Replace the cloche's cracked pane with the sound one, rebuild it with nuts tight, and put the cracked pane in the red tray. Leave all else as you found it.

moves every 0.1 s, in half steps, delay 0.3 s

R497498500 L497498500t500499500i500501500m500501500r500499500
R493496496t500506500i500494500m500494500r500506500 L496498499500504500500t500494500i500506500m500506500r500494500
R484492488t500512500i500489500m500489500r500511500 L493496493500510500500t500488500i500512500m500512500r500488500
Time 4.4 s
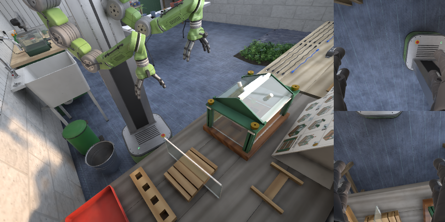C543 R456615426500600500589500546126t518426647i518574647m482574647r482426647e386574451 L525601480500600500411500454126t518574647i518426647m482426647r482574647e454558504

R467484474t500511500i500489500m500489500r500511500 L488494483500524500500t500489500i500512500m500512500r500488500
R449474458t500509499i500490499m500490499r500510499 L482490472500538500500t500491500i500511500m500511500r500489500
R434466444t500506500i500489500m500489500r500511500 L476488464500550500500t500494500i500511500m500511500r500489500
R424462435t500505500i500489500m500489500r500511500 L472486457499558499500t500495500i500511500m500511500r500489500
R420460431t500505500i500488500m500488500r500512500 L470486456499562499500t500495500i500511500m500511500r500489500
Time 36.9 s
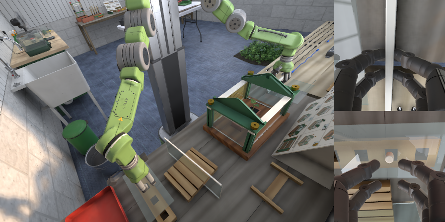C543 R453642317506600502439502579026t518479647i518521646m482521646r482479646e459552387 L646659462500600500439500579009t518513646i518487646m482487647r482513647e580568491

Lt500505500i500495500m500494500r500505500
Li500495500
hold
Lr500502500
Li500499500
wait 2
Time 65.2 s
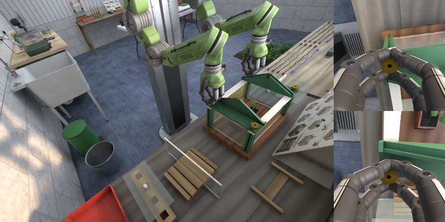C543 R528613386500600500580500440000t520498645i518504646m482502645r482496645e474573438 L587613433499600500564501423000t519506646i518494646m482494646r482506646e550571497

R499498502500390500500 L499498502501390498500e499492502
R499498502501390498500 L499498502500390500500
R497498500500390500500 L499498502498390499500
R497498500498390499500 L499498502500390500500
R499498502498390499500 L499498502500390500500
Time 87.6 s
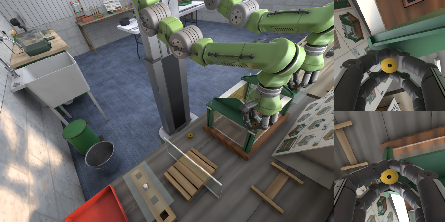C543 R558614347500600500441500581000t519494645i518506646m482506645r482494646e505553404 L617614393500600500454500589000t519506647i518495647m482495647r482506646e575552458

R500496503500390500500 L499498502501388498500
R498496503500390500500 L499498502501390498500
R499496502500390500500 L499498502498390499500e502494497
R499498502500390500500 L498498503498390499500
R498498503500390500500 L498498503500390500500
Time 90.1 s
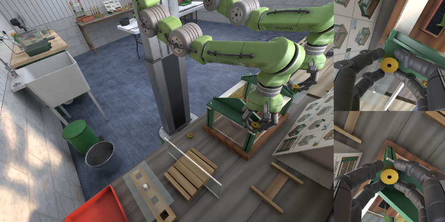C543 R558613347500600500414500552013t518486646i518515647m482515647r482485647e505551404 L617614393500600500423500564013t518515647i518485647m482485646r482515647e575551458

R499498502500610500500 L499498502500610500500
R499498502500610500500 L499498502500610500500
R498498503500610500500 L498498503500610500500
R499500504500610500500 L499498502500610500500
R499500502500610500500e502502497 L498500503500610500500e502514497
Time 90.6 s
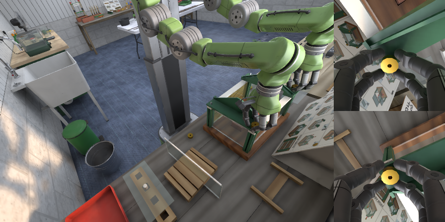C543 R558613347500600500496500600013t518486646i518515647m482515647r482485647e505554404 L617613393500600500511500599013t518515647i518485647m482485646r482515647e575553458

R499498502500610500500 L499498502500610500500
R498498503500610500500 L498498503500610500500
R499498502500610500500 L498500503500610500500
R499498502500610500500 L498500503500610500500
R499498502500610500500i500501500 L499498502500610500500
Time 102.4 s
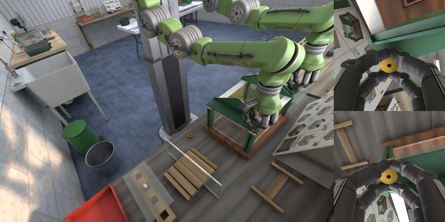C543 R558613347500600500441500581000t519494646i518506646m482504646r482493646e505552404 L617613393500600501454500589000t519506647i518494646m482494647r482505646e575548458

R499498502500390500500 L499498502500390500500
R499498502500390500500 L498498503500390500500
R498498503500390500500 L498498503500390500500
R498498503501390498500 L498498503498388499500
R499498502501390498500 L499498502500390500500
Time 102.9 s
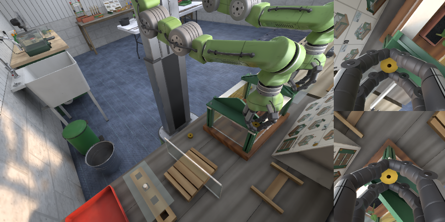C543 R558613347499600500400499495000t519494646i518506646m482504646r482493646e506549404 L617613393500600501401500510000t519506647i518494646m482494647r482505646e575543458

R499498502500414500500t499506497i500489495m500490495r500511495 L498498503500414500500t500495498i500506497m500508497r500494497
R499498502498456499500t499500499i500497498m500498498r500504498 L498498503500456500500t499500500i500499500m500501500r500501500
Rt499494501i500506500m500507500r500496500 Lt500505500i500494500m500495500r500506500
R498498503500498500500t500492501i500509500m500510501r500493501 L499498502500498500500t500508500i500492500m500492500r500509500
Rt500493501i500509501r500492501 Lt500508499i500492500m500492499r500509500
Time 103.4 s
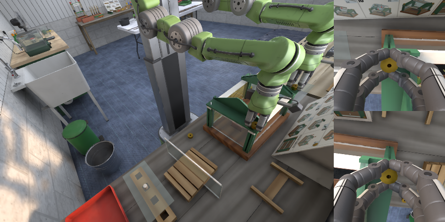C543 R558613347500600500439500420000t519494646i518506646m482505646r482493646e505546404 L617613393499600500428500430000t519506647i518494646m482493647r482505646e576539458

Rt500495501i500505501m500506501 Lt500505500i500493501
Rt500499500m500502500r500498500 Lt500501500i500497500m500498500r500502500
Li500500501
R499498502500524500500 L498498503500524500500i500501500
R499498502500566500500 L498498503500566500500m500501500
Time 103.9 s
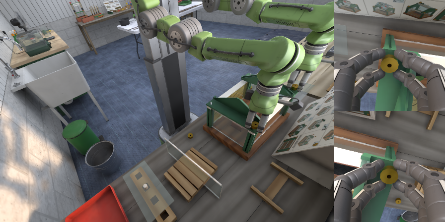C543 R558613347500600500441500419014t518485647i518515647m482515647r482485647e505546404 L617613393499600500430500429014t519515647i518485647m482485646r482515646e576539458

R499498502500598500500 L499498502500598500500
R499498502500608500500 L498500503500610500500
R498498503500610500500 L499498502498610499500
R498498503500610500500 L499498502498610499500
R498498503500610500500 L498500503500610500500
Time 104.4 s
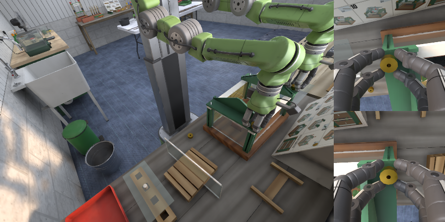C543 R558613347500600500410500457013t518485647i518515647m482515646r482486646e505548404 L617613393500600501404500471013t519514647i518485647m482485647r482515646e575541458

R499498502499610502500 L498500503500610500500
R499498502499610502500 L499498502500610500500
R499498502500610500500 L500498503500610500500
R499498502500610500500 L499498502500610500500
R499498502500610500500 L498498503500610500500
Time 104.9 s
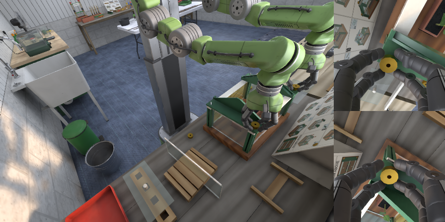C543 R558613347499600500414499552013t518485647i518515647m482515646r482486646e505552404 L617613393500600500423500564013t519514647i518485647m482486647r482515646e575545458

R498498503500610500500 L498498503500610500500
R498498503500610500500 L498498503500608500500
R499498502500610500500 L499498502500610500500
R499498502500610500500 L499498502500610500500
R498500503500610500500 L499500502500610500500
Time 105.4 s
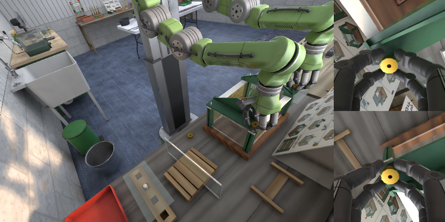C543 R558613347500600501496499600013t518485647i518515647m482515646r482486646e505555404 L617613393500600500511500599013t519514647i518485647m482486647r482515646e575548459

R498500503500610500500 L499498502500610500500
R499498502500610500500 L499498502500610500500
R499498502500610500500 L498498503500610500500
R499498502500610500500 L498498503498610499500
R499498502500610500500 L498498503498610499500
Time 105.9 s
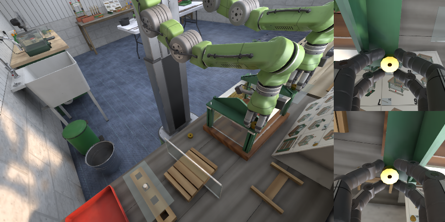C543 R558613347500600500581500558013t518485647i518514647m482515646r482486646e505557404 L617613393500600500589500545013t519514647i518485647m482486647r482515646e575551458

R499498502500610500500 L498500503500610500500
R498498503500610500500 L499500502500610500500
R498498503500610500500 L499498502500610500500
R499498502500610500500 L499496502498610499500
R499496502500610500500t500505500i500494500m500495500r500504500 L498498503498610499500t500495500i500505500m500505500r500496500
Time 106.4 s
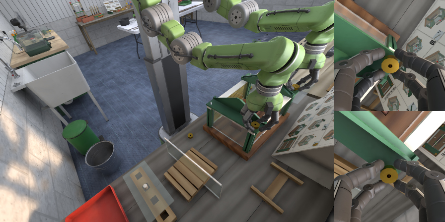C543 R558613347500600500593500464013t518485647i518514647m482515646r482486646e506559403 L617613393499600500587500450013t519514647i518485647m482486646r482515646e575553458

R498498503500610500500 L499500502500610500500
R498498503500586500500t500505500i500494500r500505500 L499498502500586500500t500495500i500505500m500505500r500496500
R499498502500544500500t500505500i500494500m500495500r500505500 L499498502500544500500t500495500i500505500m500505500r500495500
Rt500505500i500495500m500495500r500505500 Lt500495500i500506500m500505500
Rt500505500m500495500r500505500 L498498503m500505500r500495500
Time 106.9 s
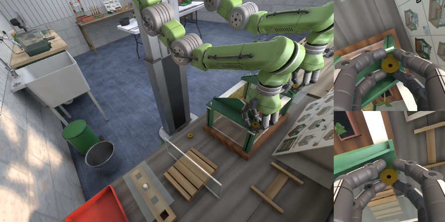C543 R558613347500600500522500403004t518490647i518510647m482511647r482489646e506560403 L617613393499600500508500400005t519510647i518489647m482490647r482512646e575555458

Rt500502499i500496498m500497499r500503499 Lr500495500
R498498503498476499500t500506497i500490495m500492496r500508496 L498498503500476500500t500495498i500507497m500507497r500494498
R499498502498434499500t500510495i500485493m500487494r500513494 L499498502500434500500t500491496i500512494m500512494r500489495
R499498502500402500500t500511495i500484492m500486493r500515493 L499498502500402500500t500488494i500516492m500516492r500486493
R499498502500392500500r500514494 L499498502500392500500
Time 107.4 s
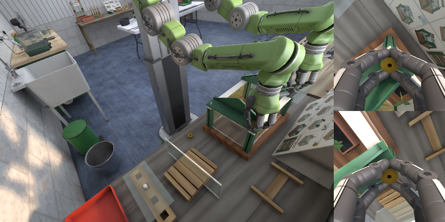C543 R558613347500600500513500401000t519493647i518507647m482507647r482492647e506560403 L617613393499600500498500400000t519507648i518493648m482493648r482508647e575555458

R498498503500390500500i500483493 L498498503500390500500
R498498503500390500500i500484493 L498498503500390500500t499489495
R499498502500390500500 L498498503501390498500
R499498502500390500500 L499498502501390498500
R498498503500390500500 L499498502500390500500
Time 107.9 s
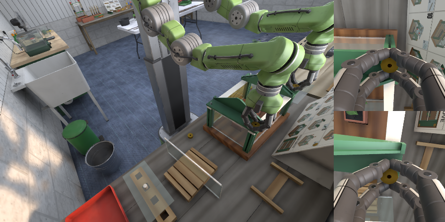C543 R558613347500600500584500446000t519495646i518506647m482505646r482494646e505559404 L617613393499600500576500434000t519506647i518494647m482495647r482506646e575553459

R498498503500390500500 L499498502500390500500
R499498502500390500500 L498498503500390500500
R499498502500390500500 L498498503500390500500
R499498502498390499500 L499498502500390500500
R498498503498388499500 L500498503500390500500e504494495
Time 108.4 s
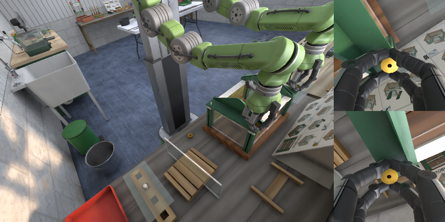C543 R558613347500600501591500541000t519495646i518506647m482505646r482494646e506557403 L617613393500600500596500527000t519505647i518494647m482495647r482506646e575549459

R498498503500388500500 L499498502500390500500
R499498502500390500500 L498498503500390500500
R499498502500390500500 L498498503500388500500
R499498502500390500500 L498498503500390500500
R499498502500390500500 L499498502500390500500
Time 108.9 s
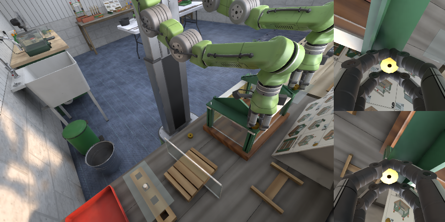C543 R558613347500600501516499599000t519495646i518506647m482505646r482494646e506555403 L617613393500600500531500595000t519505647i518494647m482495647r482506646e575547458

R499498502498390499500 L499498502500390500500
R498498503498390499500 L499498502498390499500
R498498503500390500500 L498498503498390499500
R499500502500390500500 L498498503500390500500e502500497
R499500502500390500500 L498498503500390500500
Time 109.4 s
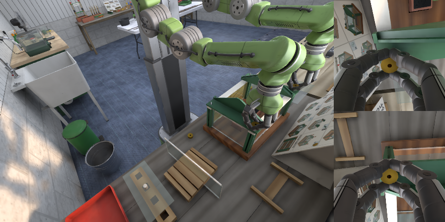C543 R558613347500600500426500568000t519495646i518506647m482505646r482494646e505553404 L617613393500600501437499578000t519505647i518494647m482495647r482506646e575542458

R499498502500390500500 L499498502500390500500e504502495
R499498502500390500500 L499498502500390500500
R498500503501390498500 L499498502500390500500e504498495
R498500503501390498500e500494497 L498498503500388500500e502502497
R498498503500412500500t499508496i500486493m500489495r500512494 L498498503500412500500t500491496i500513494m500512494r500489495
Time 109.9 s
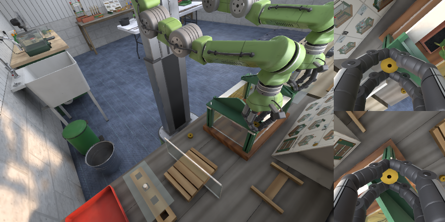C543 R558613347499600500403499476000t519495646i518506647m482505646r482494646e506550404 L617613393500600501400500491000t519505647i518494647m482495647r482506646e575542458

R499498502500454500500t499501498i500495496m500497498r500504497e502486497 L499498502500456500500t500498498i500504497m500504497r500497497e502498497
R499498502t500494500i500505499m500506500r500495500 L499498502500488500500t499506499i500495499m500495499r500505499
Rt500491500i500508499m500509500r500492500 Lt499509500i500491500m500491500r500508500
Ri500508500m500509501r500492501 Lr500508501
Ri500506501m500508502 Li500493501m500494501r500507502
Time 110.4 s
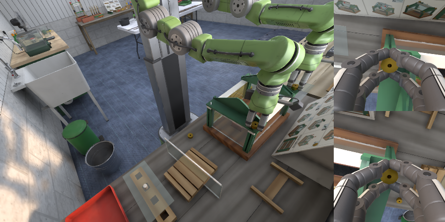C543 R558613347500600500441500419000t519494646i518506647m482506646r482493646e505548404 L617613393499600500429500429000t519506647i518494646m482494646r482507646e576542458

Rm500503501r500498501 Li500498500m500498500r500503501
Ri500501500m500501500 Lr500501500
R499498502500524500500m500499500 L499498502500524500500r500499500
R499498502500566500500 L499498502500566500500
R499498502500598500500m500499500r500501499 L499498502498596499500
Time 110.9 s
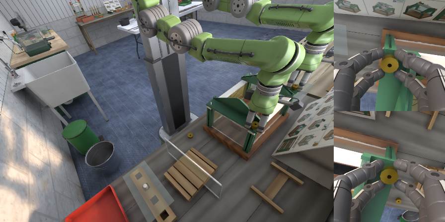C543 R558613347500600500441500419013t519485646i518515647m482516647r482485647e505548404 L617613393499600500429500429014t518515647i518485647m482485647r482515647e576542458

R498498503500608500500 L498498503498608499500
R498498503499610502500e501506498 L498498503500610500500e501520498
R498498503499610502500 L498498503500610500500
R498500503500610500500 L499498502500610500500
R499498502500610500500 L499498502500610500500
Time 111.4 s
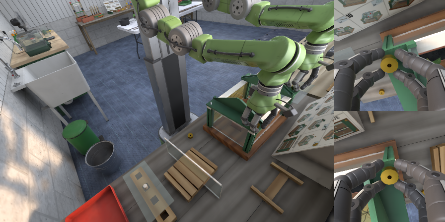C543 R558613347500600500403500476013t519485646i518515646m482515647r482486646e505550404 L617613393500600500400500490014t518515647i518485646m482486646r482514647e575545458

R499500502500610500500 L499500502500610500500
R499498502500610500500 L498500503500610500500
R499498502500610500500 L499498502500610500500
R497498500500610500500 L498498503500610500500
R498498503500610500500 L499498502500610500500
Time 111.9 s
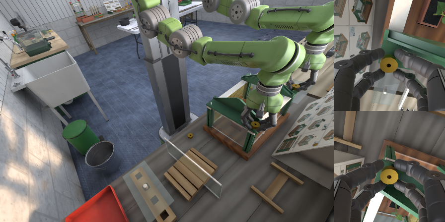C543 R558613347500600500426500568013t519485646i518515646m482515647r482486646e505553404 L617613393500600500437500578014t518515647i518485646m482486646r482514647e575549458

R498498503500610500500 L500498503500610500500
R499498502500610500500 L500496503500610500500
R499498502500610500500e504500495 L498498503500610500500e502516497
R499498502500610500500 L498500503500610500500
R498500503500610500500 L499500502500610500500
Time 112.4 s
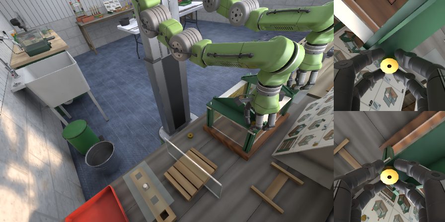C543 R558613347500600500516500599013t519485646i518515646m482514647r482486646e505556404 L617613393500600500531500595014t518515647i518485646m482486646r482514647e575551459

R499496502500610500500 L499498502500610500500
R498498503502610501500 L498498503500610500500
R499498502500610500500 L498498503500610500500
R499498502500610500500 L499498502500610500500
R498500503500608500500 L499498502498610499500
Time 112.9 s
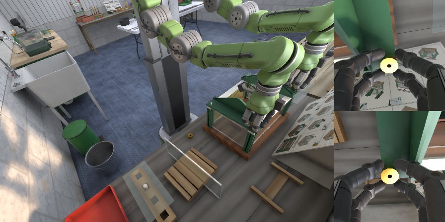C543 R558613347500600500591500541013t519485646i518515646m482514647r482486646e505557404 L617613393500600500596500527013t518515647i518485646m482486646r482514647e575555458

R499498502500610500500 L499498502498610499500
R499498502500610500500 L498498503500610500500
R499498502500610500500 L498498503500610500500
R498498503500610500500t500504500i500496500m500495500r500504500 L499498502500610500500t500494500i500504500m500505500r500494500
R498498503500610500500 L499498502500610500500
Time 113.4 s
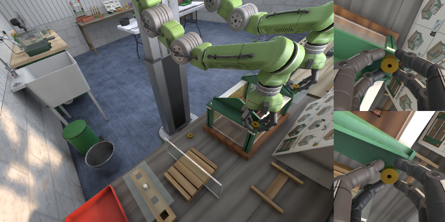C543 R558613347500600500584500446013t519485646i518515646m482514647r482486646e506559403 L617613393500600500575500434013t518515647i518485646m482486646r482514647e575556458

R499498502498586499500t500504500i500496500m500494499r500504500 L499498502500586500500t500494500i500504500r500494500
R499498502500544500500t500504500i500496500m500494499r500504500 L498498503500544500500t500494499i500505500m500505500r500494499
R498498503500512500500t500504500i500496500m500495500r500504500 L498498503t500500499m500505500r500494499
Rt500504500i500496500m500495500r500504500 Lt500501500i500505500m500505500
Rt500505500i500495500r500505500 Lt500499500i500503500m500502500r500499500
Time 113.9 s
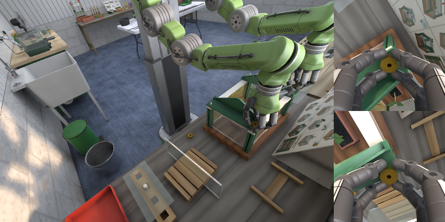C543 R558613347500600500513500401005t519490646i518511646m482509647r482490646e506560403 L617613393499600500498500400003t518508647i518489646m482490646r482509647e576557458

Rt500502499i500497499m500497498r500503499 Lt500495498i500505497m500505497r500494497
R499498502500476500500t500506497i500492496m500491496r500509496 L499498502500476500500t500491497i500510495m500511495r500488495
R499498502500434500500t500509495i500486493m500485493r500514493 L499498502500434500500t500491496i500511495m500512494r500487494
R499498502500402500500t500510496i500486494m500484493r500515493 L499498502500402500500t500493498i500508497m500510496r500490496
R498498503500392500500i500486494 L498498503500392500500t500493497i500509496m500510495r500490495
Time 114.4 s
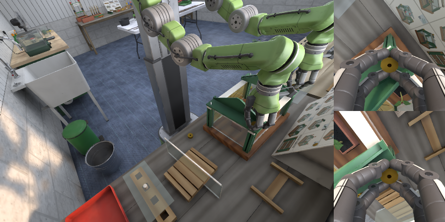C543 R558613347500600500513500401000t519493647i518508647m482506647r482493647e506560403 L617613393499600500498500400000t518507646i518493646m482493647r482506647e575557458

R498498503500390500500 L498498503498390499500i500510496m500512495r500489495
R499498502500390500500 L498498503500390500500t500492496i500511495m500513494r500487494e500496500
R499498502500390500500 L498498503500390500500t500491496i500512495m500514494
R499498502500390500500t499508496 L499498502500390500500
R498498503500390500500 L499498502500390500500i500512494
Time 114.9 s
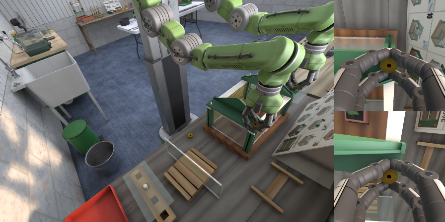C543 R558613347500600500585500447000t519495646i518507646m482504646r482493647e506559403 L617613393500600499576500435000t519506646i518494646m482493646r482505646e575556459

R498498503500390500500 L499498502500390500500r500487493
R499498502500390500500 L498498503500390500500
R499498502500390500500 L498498503500390500500
R499498502500390500500 L499498502500390500500e504492495
R498498503500390500500 L499498502500390500500
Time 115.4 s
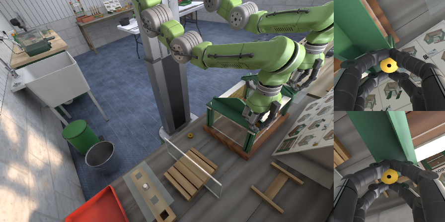C543 R558613347500600500591500541000t519495646i518507646m482504646r482493647e506557403 L617613393500600500596500527000t519506646i518494646m482493647r482505646e575554459

R499498502500388500500 L499498502500388500500
R499498502500390500500 L499498502500390500500
R499498502500390500500 L498498503500390500500
R498498503500390500500 L498498503500390500500
R498498503500390500500 L498498503500390500500
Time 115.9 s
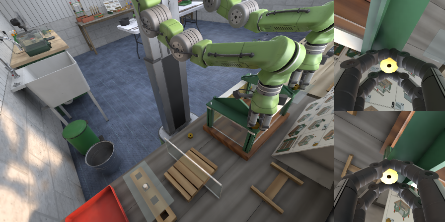C543 R558613347499600500515500599000t519495646i518507646m482504646r482493647e506554403 L617613393501600500530500595000t519506646i518494646m482493647r482505646e575551458

R499498502501390498500 L499498502500390500500e502492497
R499498502501390498500 L499498502498390499500
R499498502498390499500 L499498502498390499500
R498498503498390499500 L498498503500390500500
R498498503500390500500 L498498503500390500500
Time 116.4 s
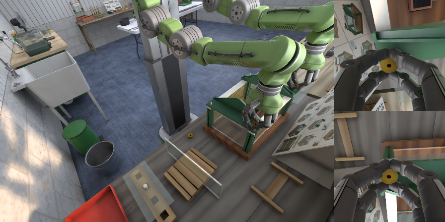C543 R558613347500600501426499568000t519495646i518507646m482504646r482493647e506552403 L617613393500600501437500578000t519505646i518494646m482494647r482505646e575549458

R499498502500390500500 L499498502500390500500
R499498502500390500500 L499498502498390499500
R498500503500390500500 L499498502498390499500
R498498503500390500500 L498498503500390500500
R498494503500414500500 L498494503500414500500e504492495
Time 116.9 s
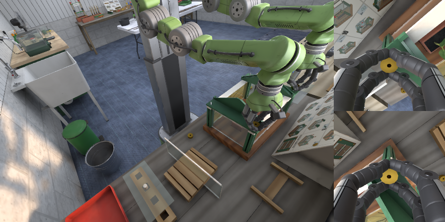C543 R558613347500600500403500476000t519495646i518507646m482504646r482493647e505549404 L617613393500600501400500491000t519505646i518494646m482494647r482505646e575544458

R499488502500456500500 L499488502500456500500
R499480502 L499482502
R499474502 L499472502
R499472502 L498472503500500500500
R498476503500500500500 L498476503
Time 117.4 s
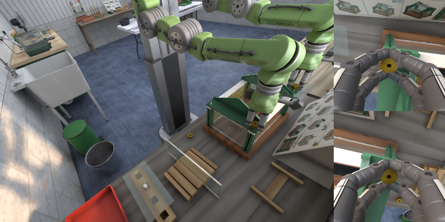C543 R558611347499600500441500419000t519495646i518507646m482504646r482493647e505547404 L617611393500600500429500429000t519505646i518494646m482494647r482505646e575542458

R498484503 L498484503
hold
hold
hold
hold
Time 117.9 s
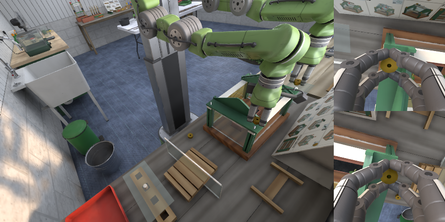C543 R558606347500600500441500419000t519495646i518507646m482504646r482493647e505545404 L617606393500600500430500429000t519505646i518494646m482494647r482505646e575540458

R485496506500510500500 L499498514500508500500
R470496512500526500500 L498498529500518500500
R443500521500550500500 L496498553500536500500
R421506530500572500500 L495502575500552500500
R402526538500588500500 L494520595500566500500
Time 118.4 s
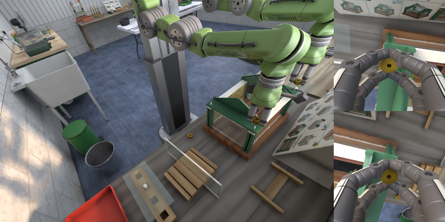C543 R557606347500600500437500422000t519495646i518507646m482504646r482493647e503546405 L617606394499600501427500432000t519505646i518494646m482494647r482505646e575541460

R392544540500596500500 L495538603500572500500
R391560539502600501500 L498556603500572500500
R395566537502598501500 L499566598502570501500
R396572535500598503500 L499570596502570501500
R398572537500596503500e468526534 L498570593501570498500e467554558
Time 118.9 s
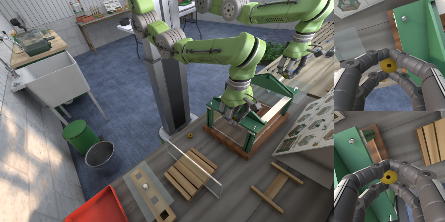C543 R534613355501600500402501482000t519497645i518503645m482504646r482493647e486559419 L616612416500600500403500478000t519505646i518494646m482494647r482505646e567552478

R398572537502594501500 L497570594501568498500
R401574539500592500500 L496570596500568500500
R408578537499584502500 L498568597500570500500
R420580531499574502500 L497568594501570498500
R436572523499560502500e482536536 L498564590501564498500e480516522
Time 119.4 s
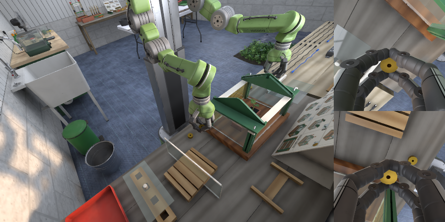C543 R508631364500600501423500564000t519497645i518503645m482504646r482493647e472569435 L616630440500600500408500538000t519505646i518494646m482494647r482505646e558564494

R451560517499546502500 L498558580501558498500
R467540510499530502500 L498548567501550498500
R478522508500518500500 L496536553501540498500
R491510505500510500500 L497524536500526500500
L499514524500516500500
